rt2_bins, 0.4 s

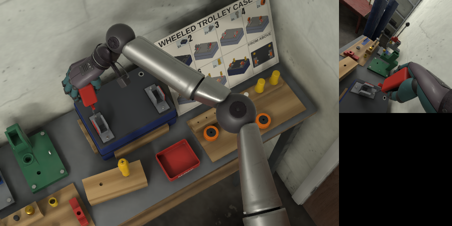R 608 402 1048, 2 8 -100, -22 97 7, 37, tips 15 20 126, 26 71 125, 5 73 124, -12 84 122, -28 85 110. Base. Camera -82 262 2330, 42 -6 -91, -17 -99 -1

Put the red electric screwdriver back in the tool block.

0 120 128 157 128 128 128 197 128 128 128 128 128 128 128 128 128 128 128 128 128 128 128 128 128 128
